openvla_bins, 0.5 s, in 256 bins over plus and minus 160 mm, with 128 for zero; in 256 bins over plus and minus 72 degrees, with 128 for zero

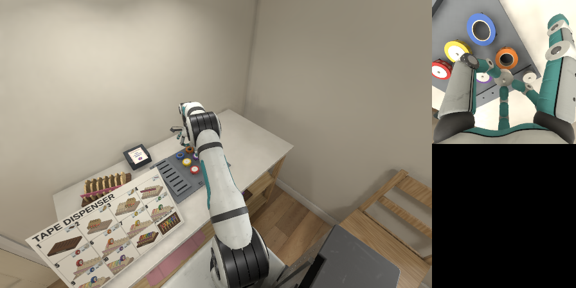R -154 1 1090, 0 73 68, 75 -45 49, 30, tips 0 -22 132, 100 -33 139, 13 19 132, -14 19 132, -101 -32 138. Base. Camera 1599, 0 -74 -68

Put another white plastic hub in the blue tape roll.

77 162 112 128 125 125 24 128 128 128 128 128 128 128 128 128 128 128 128 128 128 128 128 128 128
